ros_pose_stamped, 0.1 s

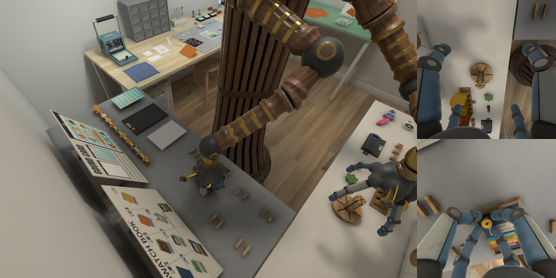R 531 -247 38, 0 0 -100, -94 34 0, 36, tips 0 -27 179, 27 -1 178, 0 28 179, -28 0 179. L 661 285 213, 0 0 -100, 0 -100 0, 195, tips 0 110 179, 110 0 179, 0 -110 179, -110 0 179. Base. Camera 927 -275 859, -62 3 -78, 1 100 3
right_pose: {position: {x: 0.5314, y: -0.2468, z: 0.0378}, orientation: {x: 0.574, y: -0.819, z: 0.001, w: 0.000}}
right_gripper: {position: 0.0357}
right_thumb: {thumb_x: 0.0000, thumb_y: -0.0273, thumb_z: 0.1785}
right_index: {index_x: 0.0271, index_y: -0.0005, index_z: 0.1784}
right_middle: {middle_x: -0.0001, middle_y: 0.0280, middle_z: 0.1789}
right_ring: {ring_x: -0.0277, ring_y: 0.0003, ring_z: 0.1789}
left_pose: {position: {x: 0.6610, y: 0.2846, z: 0.2133}, orientation: {x: 1.000, y: 0.000, z: -0.001, w: 0.001}}
left_gripper: {position: 0.1954}
left_thumb: {thumb_x: 0.0000, thumb_y: 0.1098, thumb_z: 0.1788}
left_index: {index_x: 0.1098, index_y: 0.0000, index_z: 0.1788}
left_middle: {middle_x: 0.0000, middle_y: -0.1098, middle_z: 0.1788}
left_ring: {ring_x: -0.1098, ring_y: 0.0000, ring_z: 0.1788}
base: {forward: 0.0000, left: 0.0000, turn_left: 0.000}

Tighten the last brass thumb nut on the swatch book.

right_pose: {position: {x: 0.5303, y: -0.2462, z: 0.0433}, orientation: {x: 0.574, y: -0.819, z: 0.000, w: 0.001}}
right_gripper: {position: 0.0429}
right_thumb: {thumb_x: 0.0000, thumb_y: -0.0343, thumb_z: 0.1785}
right_index: {index_x: 0.0341, index_y: 0.0005, index_z: 0.1784}
right_middle: {middle_x: -0.0001, middle_y: 0.0340, middle_z: 0.1789}
right_ring: {ring_x: -0.0337, ring_y: 0.0003, ring_z: 0.1789}
left_pose: {position: {x: 0.6609, y: 0.2846, z: 0.2133}, orientation: {x: 1.000, y: 0.000, z: 0.000, w: 0.000}}
base: {forward: -0.0001, left: 0.0000, turn_left: 0.000}
